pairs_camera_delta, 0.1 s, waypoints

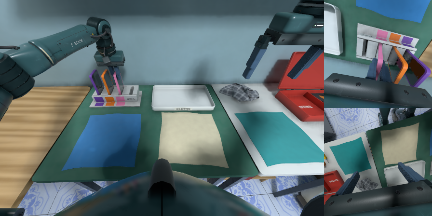R 281 -90 305, 0 71 71, -100 0 0, 110. L -221 -154 584, 0 61 79, -100 2 -2, 10. Base. Head 0 45. Camera 441, 0 -71 -71

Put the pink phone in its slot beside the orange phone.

R: position x=+0 y=+0 z=+0 | L: position x=+0 y=+2 z=+2 rotation rx=-0.1 ry=+0.5 rz=+0.2 grip=-10 | base forward=+1 left=+0 turn_left=+0.0 | head pan=-0.6 tilt=-0.7
